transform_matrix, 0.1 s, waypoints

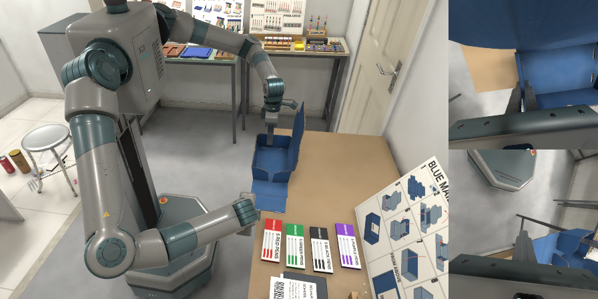R 478 -199 761, 0 62 -79, 0 79 62, 0. L 528 163 817, 0 0 -100, 0 -100 0, 9. Base. Camera 540 -838 1590, -16 75 -64, 98 18 -4
right matrix: -1.000 0.004 -0.002 0.478 0.001 0.786 0.618 -0.199 0.004 0.618 -0.786 0.761; gripper: 0.000
left matrix: 1.000 -0.004 0.002 0.528 -0.004 -1.000 -0.001 0.163 0.002 0.001 -1.000 0.817; gripper: 0.009
base: 0.000 0.000 0.000

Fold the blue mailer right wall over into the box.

right matrix: -1.000 0.009 0.004 0.488 0.010 0.788 0.616 -0.195 0.003 0.616 -0.788 0.815
left matrix: 1.000 -0.006 0.004 0.528 -0.006 -1.000 0.000 0.163 0.004 0.000 -1.000 0.817; gripper: 0.000
